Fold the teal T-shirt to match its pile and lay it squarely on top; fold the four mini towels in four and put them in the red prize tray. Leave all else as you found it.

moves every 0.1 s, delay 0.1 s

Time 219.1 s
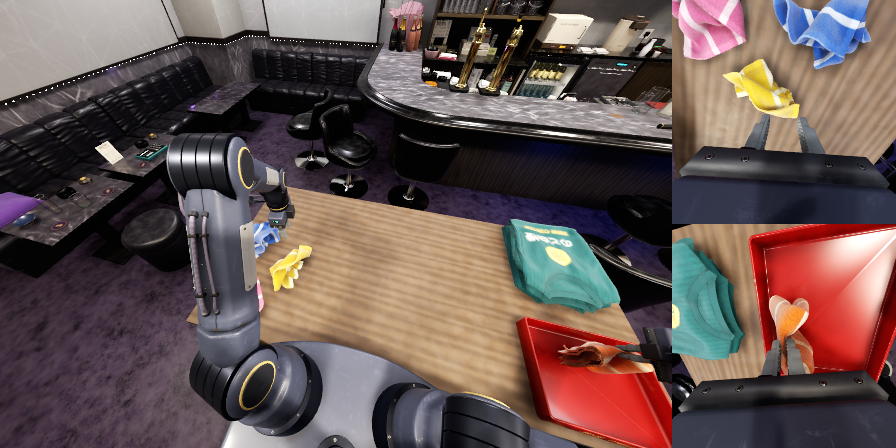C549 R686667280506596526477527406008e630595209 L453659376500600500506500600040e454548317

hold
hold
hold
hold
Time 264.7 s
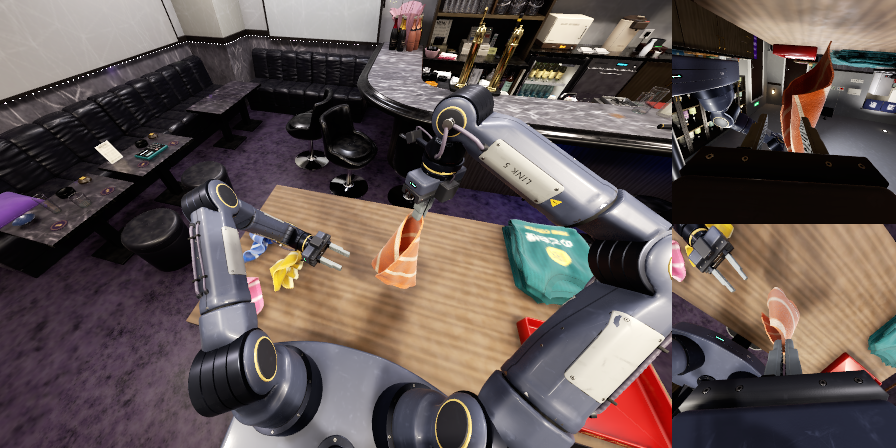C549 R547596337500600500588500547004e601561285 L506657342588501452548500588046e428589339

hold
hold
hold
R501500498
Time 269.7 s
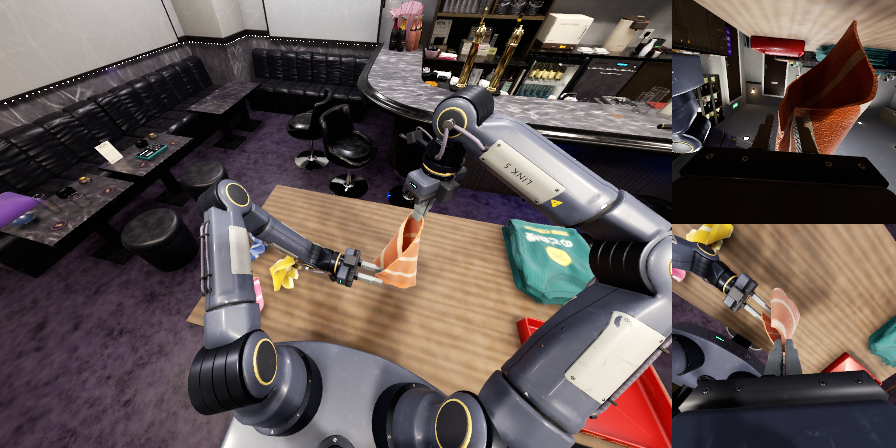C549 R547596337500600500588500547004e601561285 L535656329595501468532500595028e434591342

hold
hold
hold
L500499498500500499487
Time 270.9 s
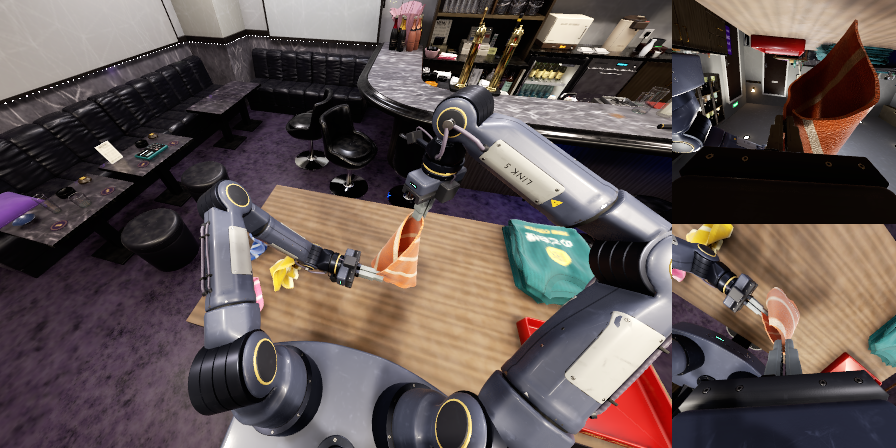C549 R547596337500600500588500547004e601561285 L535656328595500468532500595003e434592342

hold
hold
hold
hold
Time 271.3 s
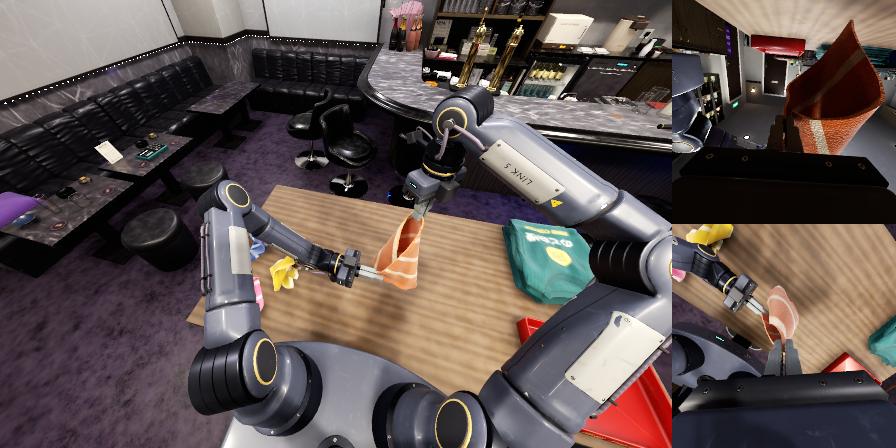C549 R547596337500600500588500547004e601561285 L535656328595500468532500595003e434592342

hold
hold
hold
hold
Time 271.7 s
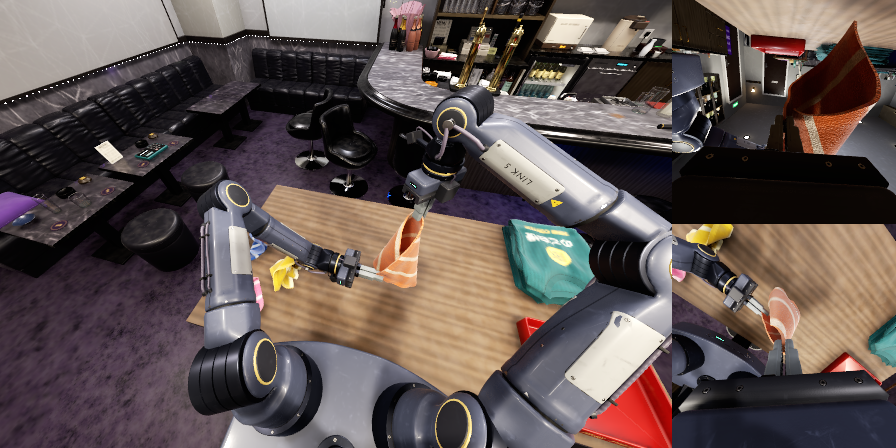C549 R547596337500600500588500547004e601561285 L535656328595500468532500595003e434592342

hold
hold
hold
hold
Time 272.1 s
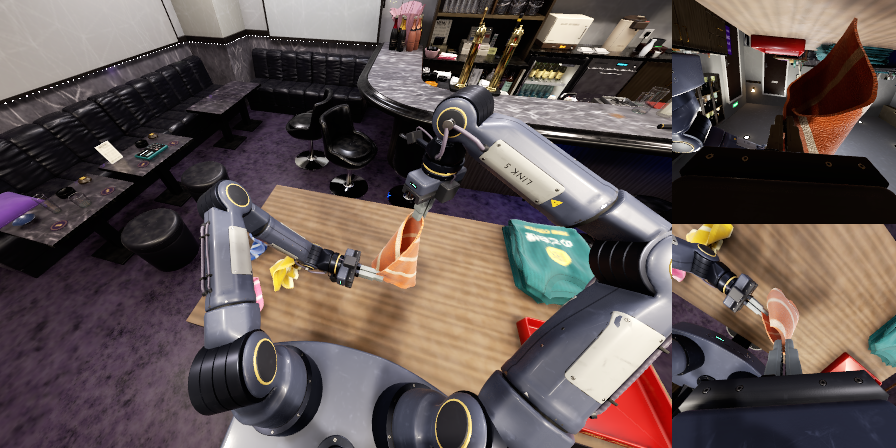C549 R547596337500600500588500547004e601561285 L535656328595500468532500595003e434592342

hold
hold
hold
hold
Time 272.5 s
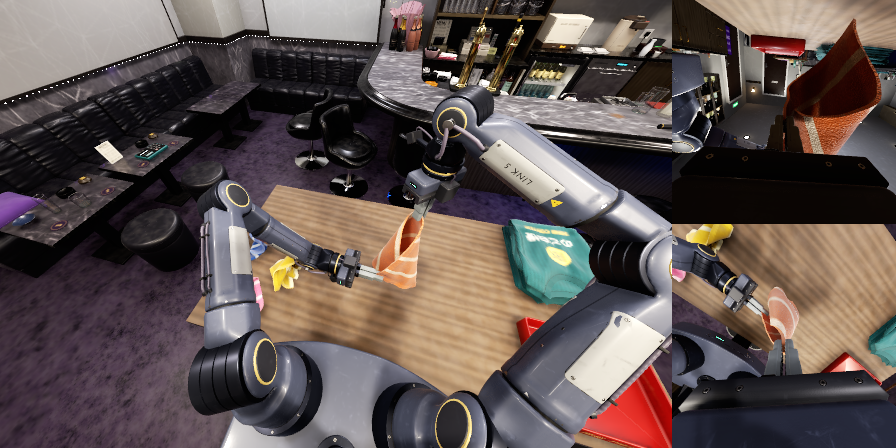C549 R547596337500600500588500547004e601561285 L535656328595500468532500595003e434592342

hold
hold
hold
hold
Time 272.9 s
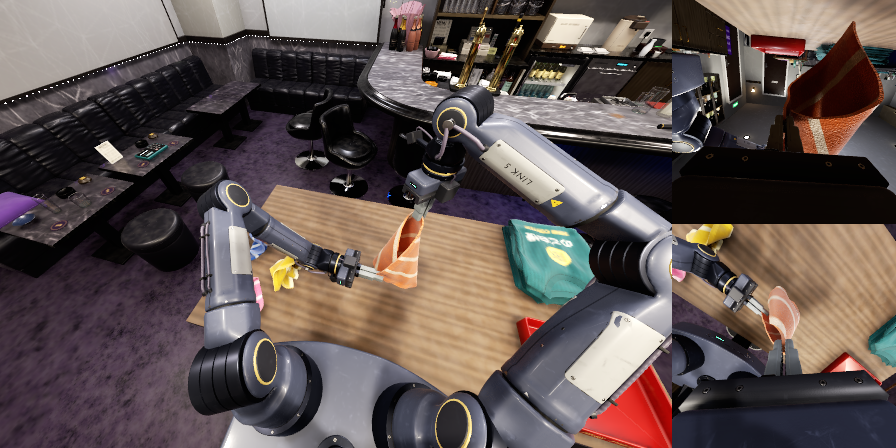C549 R547596337500600500588500547004e601561285 L535656328595500468532500595003e434592342

hold
hold
hold
hold
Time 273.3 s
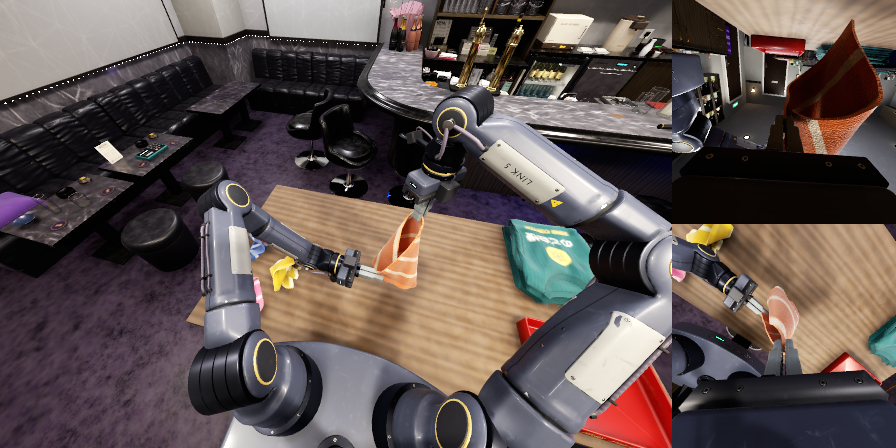C549 R547596337500600500588500547004e601561285 L535656328595500468532500595003e434592342

hold
hold
hold
hold
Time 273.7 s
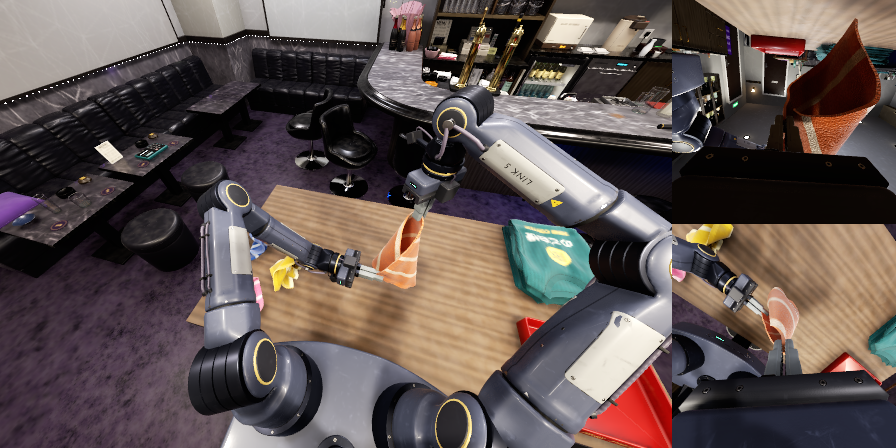C549 R547596337500600500588500547004e601561285 L535656328595500468532500595003e434592342

hold
hold
R500500498500503500500 L498499500501501502500
R500500497499507501500 L496499501502501503500
R500501496498511501500 L494499503503502505500
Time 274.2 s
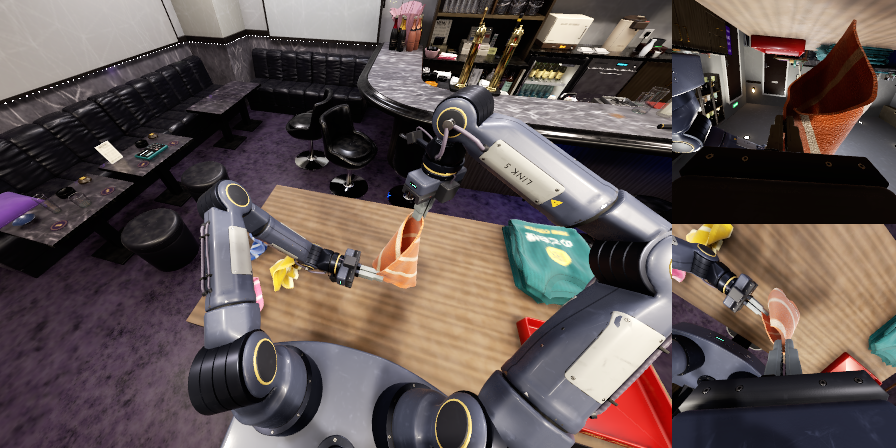C549 R547597337500600500589501546004e601561285 L535656328595501468532500595003e434591342

R501501496498514501500 L493499505503502506500
R501501496498516501500 L493499506504503506500
R502502495498517502500 L492499506504503506500
R502502495498517502500 L492499505504503507500
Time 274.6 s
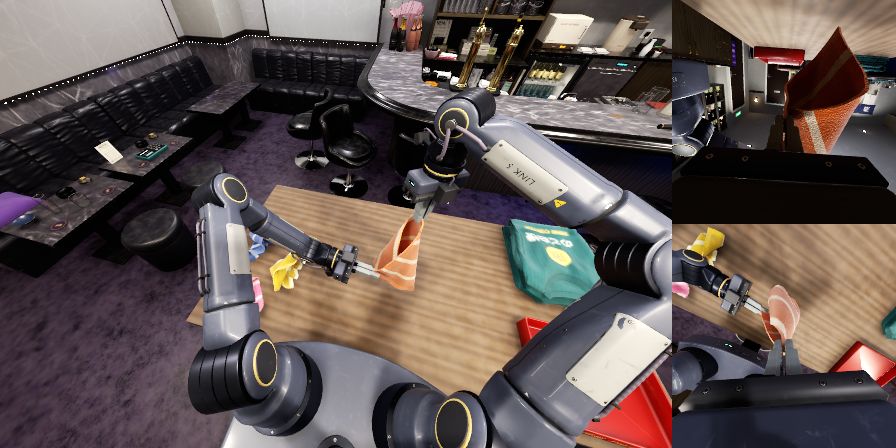C549 R547597336498600497596503529004e601560283 L532656330593510465535499594003e435585340

R502502495498517502500 L492498505504503507500
R501502494498516502500 L491498506504503507500
R501503494498516502500 L491498507503503506500
R502503494498516502500 L491498506503503506500
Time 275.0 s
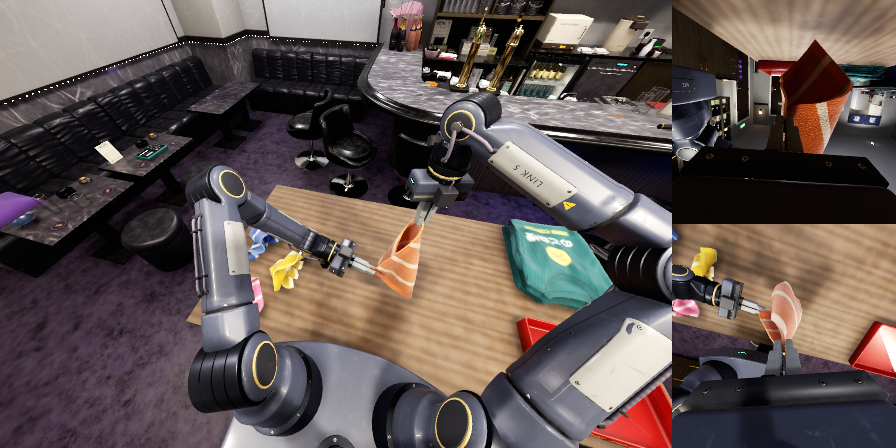C549 R548598334494600495600506505004e602559280 L529655333590520462539497592003e437577337

R502504494498517502500 L491498506504502507500
R502504494498517501500 L492497506504502507500
R502504494498516501500 L491497507504503507500
R502504494498516502500 L491496507504503506500
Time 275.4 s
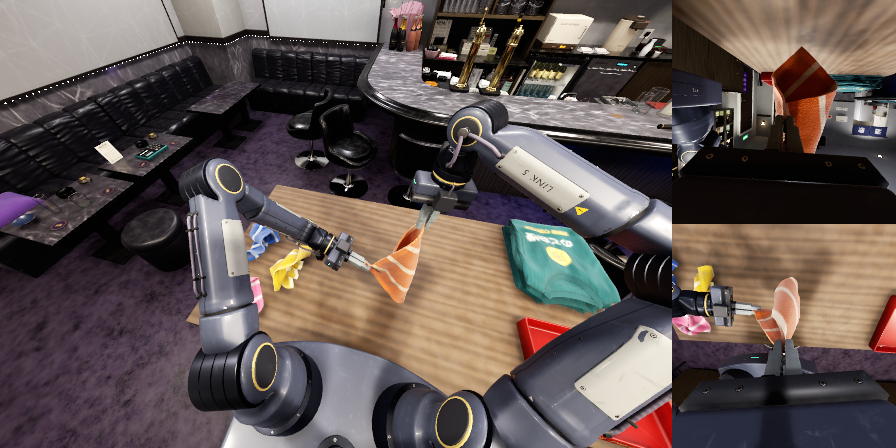C549 R549600332490599494598508481004e604558277 L525654336587531461542497591003e438571334

R502504493498516502500 L491496508504503506500
R502504493498516502500 L491496507503503506500
R502505493497516502500 L491496508503503507500
R502506494498517502500 L491495508504503507500
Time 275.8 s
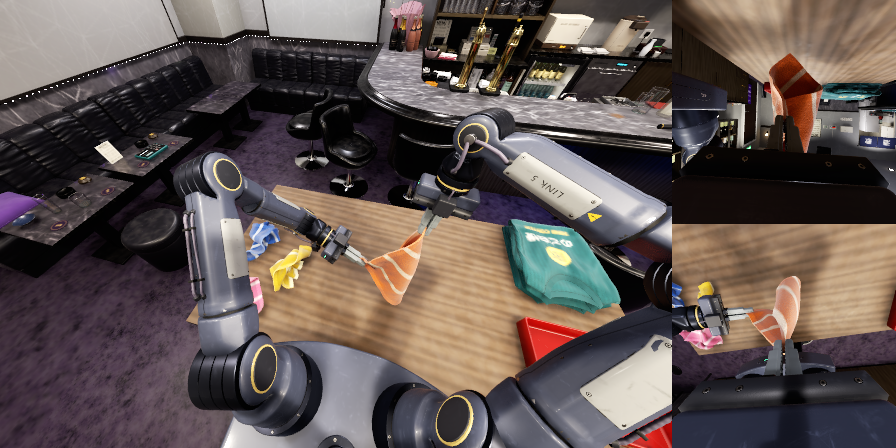C549 R550602330487599494591510460004e605556272 L521653340582540459546496589003e440566332

R502506493498516502500 L491494507504503507500
R502507493498517501500 L491494507504503507500
R501507493498516501500 L491494508504502506500
R501507493498516502500 L491493508504502506500
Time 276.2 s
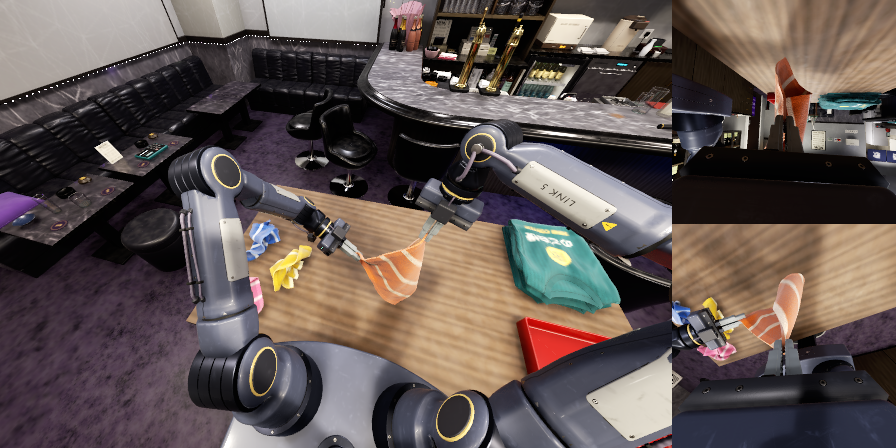C549 R551605328483598494579510439004e606554268 L518651343576550459550496587003e442561328

R501507493498515502500 L492493507503503506500
R501504495499510501500 L495495504502502504500
hold
R500499499500501500500
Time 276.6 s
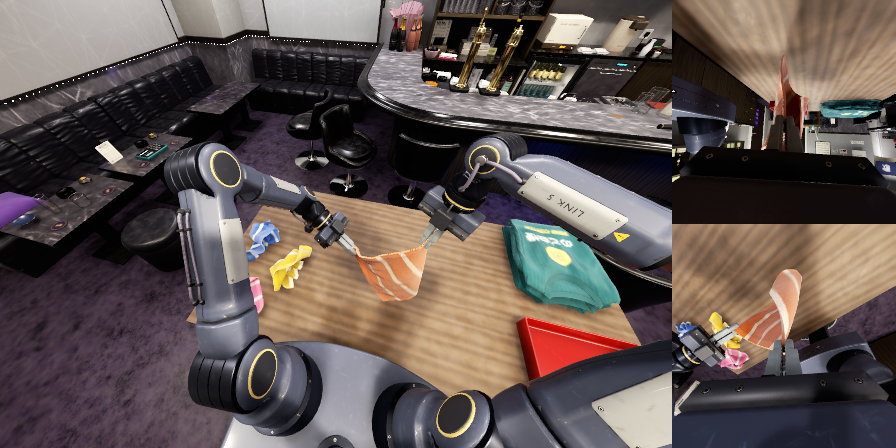C549 R551608326480598495565510425004e606553263 L515649347571557459552497585003e444558326

hold
hold
hold
L500500498
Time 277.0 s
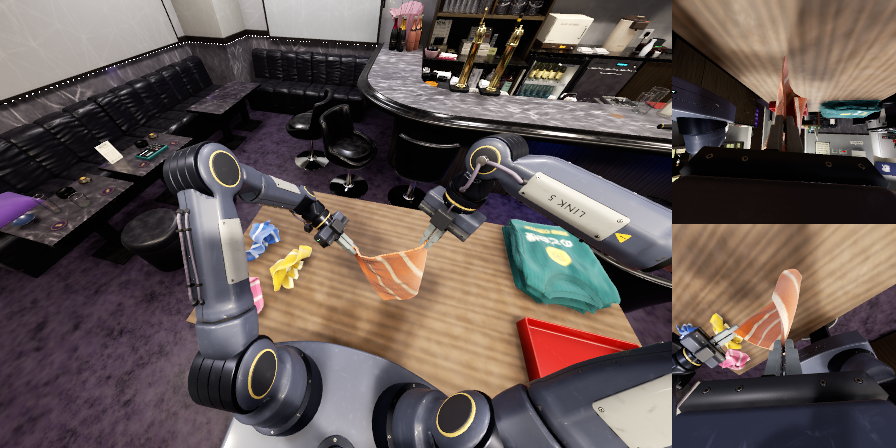C549 R551608326480598495564510424004e606553263 L515649347571557459552497585003e444558326

hold
hold
L500500499
hold
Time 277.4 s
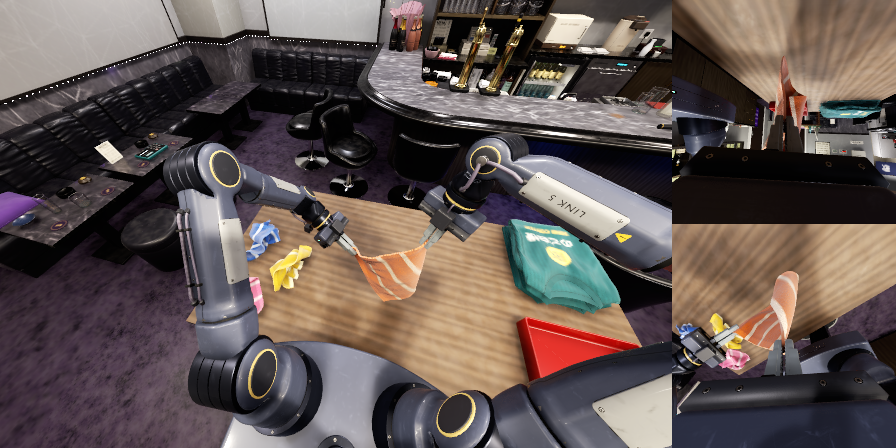C549 R551608326480598495564510424004e606553263 L515649346571557459552497585003e444558326

hold
R499503497499506501500 L497496503501501503500
R499506494498513501500 L493494506502502505500
R500509493498516501500 L492492507503503506500
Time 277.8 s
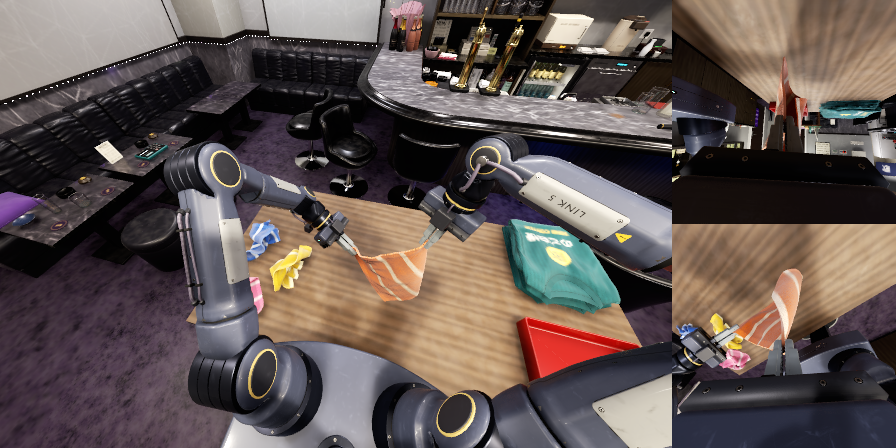C549 R551608325479598495562510422004e606552262 L514649347570558459552497585003e444557325

R501509493498516502500 L492492507504503507500
R501509494497516502500 L493491507504503507500
R500509494497517502500 L493491507504503507500
R499509495498517501500 L493492506503503507500
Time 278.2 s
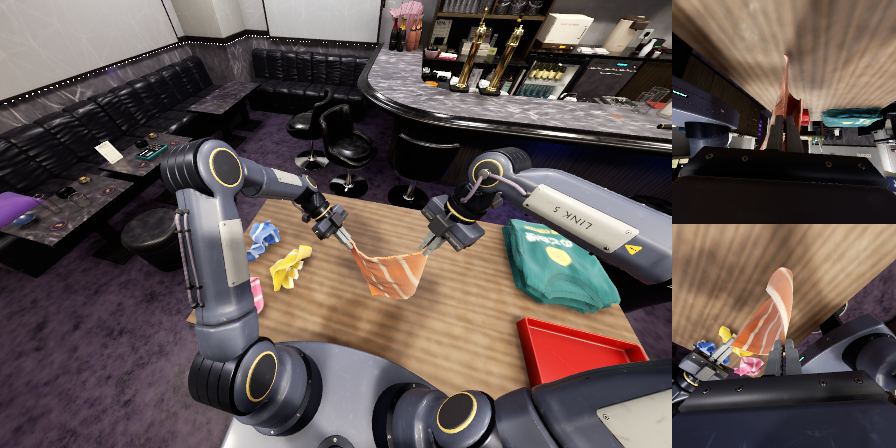C549 R551612323476597497543508410004e606550258 L511646350563567459556498583003e446554323

R499509495498517501500 L493492506503503507500
R498509495498516502500e500499493 L494492506504503506500
R498510495498516502500e505503495 L494491506504503506500
R498510495498516502500e508506497 L495491505504503507500
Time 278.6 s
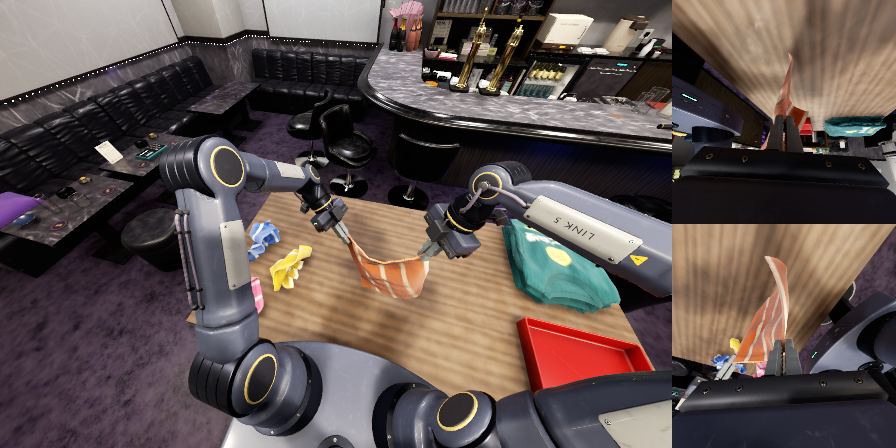C549 R551616322474597500521505402003e605548254 L509643353554574460559500581003e449552321

R498509496498517502500e508506498 L495492505503503507500
R498509496498517501500e508506499 L495492504503503507500
R498509496498517501500e507505499 L495492504504502506500
R497509497498516502500e503501497 L496492504504502506500
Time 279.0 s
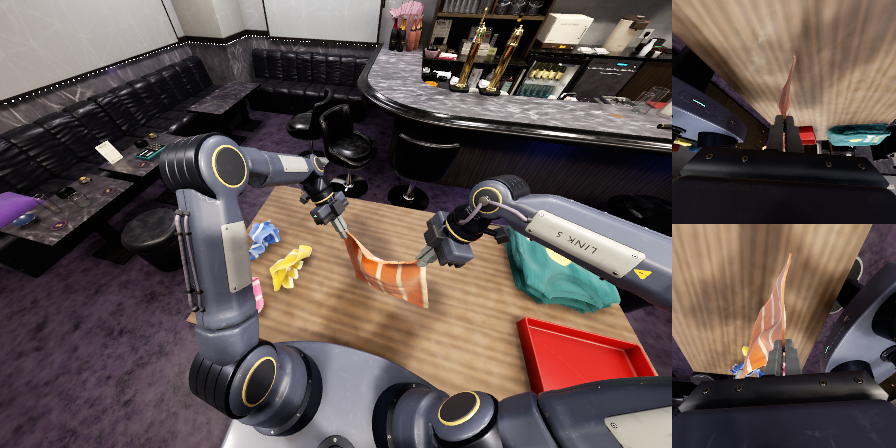C549 R550620320472596503497502400003e607551253 L507639356546581462562502578003e451550318

R496509497498516502500e498498496 L496492504504503507500
R496508497498516501500e499499497 L496492504503503507500
R496508497498517501500e502502499 L496492503503503507500
R497508498498517502500e501500499 L496493503503503506500
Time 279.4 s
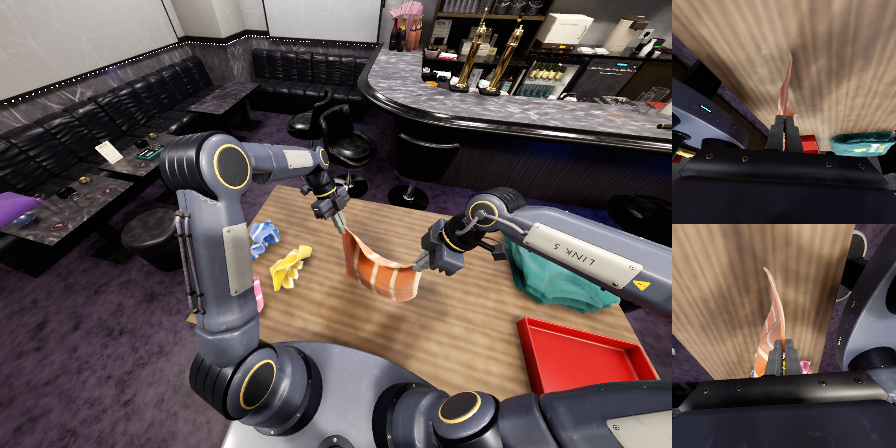C549 R549624319471595507474499403003e608550251 L505636358537586465565503576003e453548316

R496508498498516502500e497497498 L496493503504503507500
R496507498498516502500 L496494503504503507500
R495507498498516501500 L496493502504503507500
R496507498498516501500 L496494502503503506500
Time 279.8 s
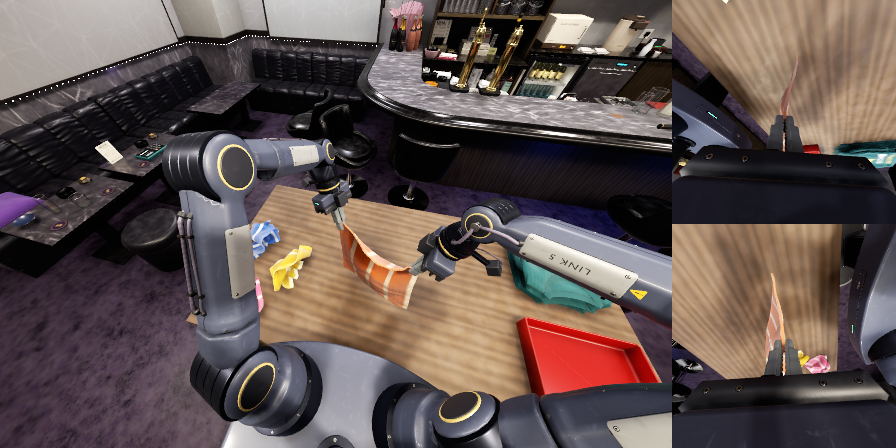C549 R548628319471595511453495412003e607550250 L504634359527591469567506574003e456546315

R496506498498516501500 L497494502503503506500
R496505499499514502500 L497496502503502505500
R497503499499510501500 L498496501502502504500
R499502499
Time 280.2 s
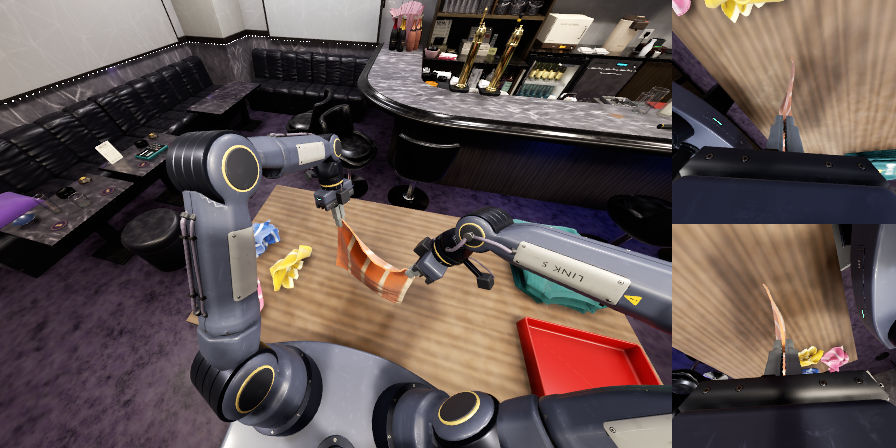C549 R546631319472595515435492425003e604547250 L503632361518594472569508572003e458545313

hold
hold
hold
hold
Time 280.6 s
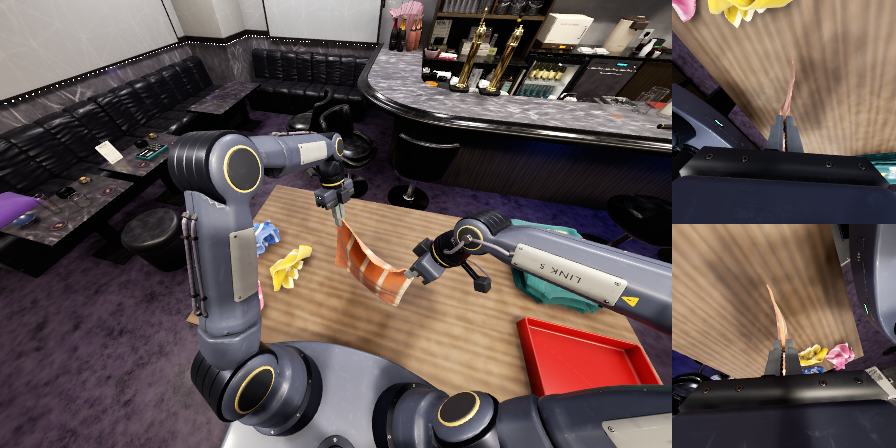C549 R546631319472595515432491428003e603547250 L502631361516595472569509571003e459545313

hold
hold
hold
hold
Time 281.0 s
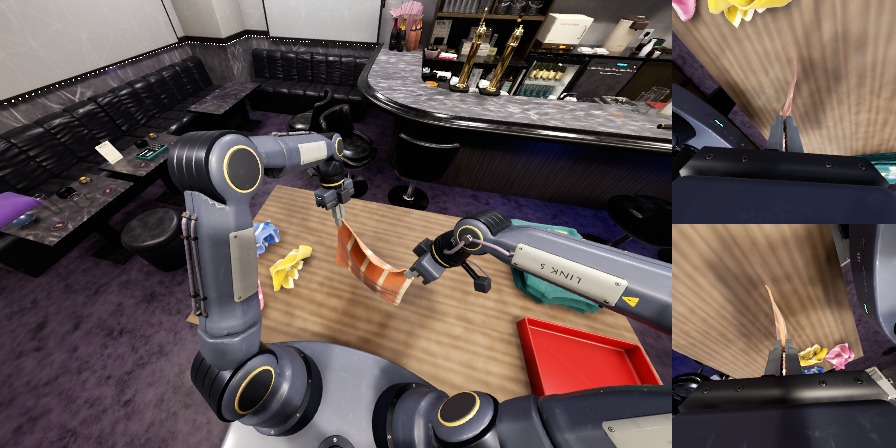C549 R546631319472595515432491428003e603547250 L502631361516595472569509571003e459545313

hold
hold
hold
R501503500501501501500 L500504500
